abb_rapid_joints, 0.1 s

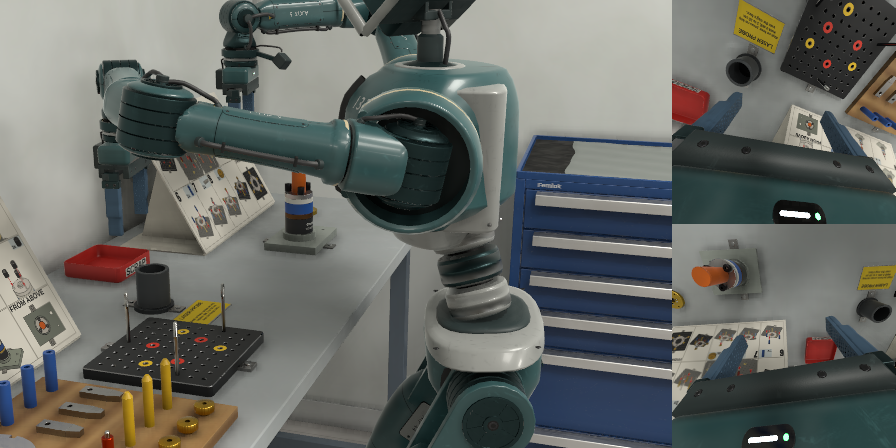R joints -20 119 31 112 -61 87 -146, 378 -341 260, 0 0 -100, 0 100 0, 110. L joints 102 15 -94 83 -79 91 -113, 483 21 188, 0 0 -100, 0 100 0, 110. Torso joints 403. Base. Camera 28 1324 570, 10 -95 -28, -99 -10 1
T_ROB_R: MoveAbsJ [-19.5,119.3,30.8,112.0,-61.5,87.2,-145.9], vmax, fine, tool0;
T_ROB_R: g_MoveTo 110.0;
T_ROB_L: MoveAbsJ [101.6,15.0,-93.7,82.5,-78.9,90.8,-112.7], vmax, fine, tool0;
T_ROB_L: g_MoveTo 110.0;
Set_torso [402.5];
Set_base [0.0,0.0,0.0];

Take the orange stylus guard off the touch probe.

T_ROB_R: MoveAbsJ [-18.6,118.6,30.1,112.3,-62.4,87.9,-145.6], vmax, fine, tool0;
